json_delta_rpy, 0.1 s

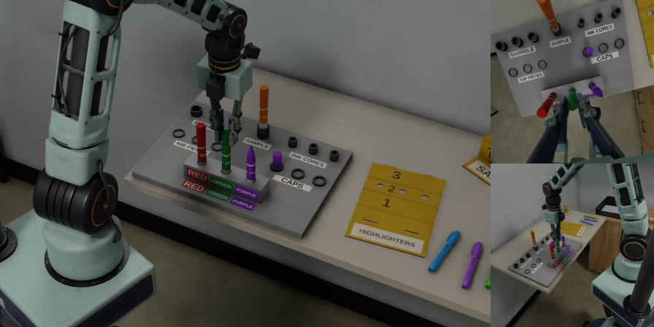R 441 71 164, 1 0 -100, 32 -95 0, 19. Base. Camera -453 -878 1270, 52 52 -67, 71 -70 0

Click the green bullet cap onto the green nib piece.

{"arm": {"position": {"x": 0.5, "y": 0.5, "z": 1.2}, "grip": 0.06}}
